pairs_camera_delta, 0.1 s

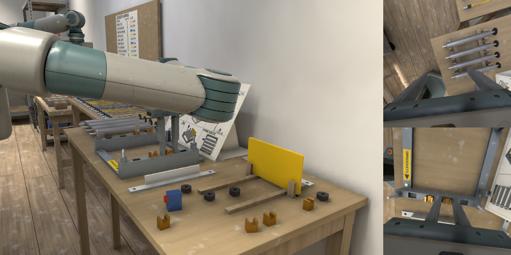R -75 73 987, 0 97 24, 85 -13 51, 33. L -498 -209 1349, 0 97 24, 91 -10 40, 128. Base. Camera 375, 1 -97 -24

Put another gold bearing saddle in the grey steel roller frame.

R: position x=+1 y=-6 z=-2 | L: position x=+0 y=+0 z=+0 rotation rx=+0.0 ry=+0.0 rz=+0.0 | base forward=+0 left=+0 turn_left=+0.0
